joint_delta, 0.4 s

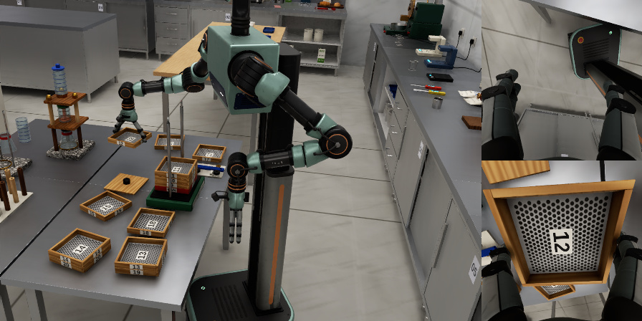R joints 5 45 69 46 -81 25, 415 -568 148, 0 -1 -100, 77 -63 1, 126, tips 0 -83 141, 12 82 141, -12 82 141. L joints -59 23 137 12 -77 92, 124 280 163, 0 0 -100, -27 -96 0, 126, tips 0 75 145, 12 -74 147, -12 -74 147. Torso joints 846. Base. Camera 515 1538 1085, -27 -85 -45, -96 28 4

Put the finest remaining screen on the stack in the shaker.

R566556525540402459500t500532510i500477508m500474509 L500500500500501500500 B500500500
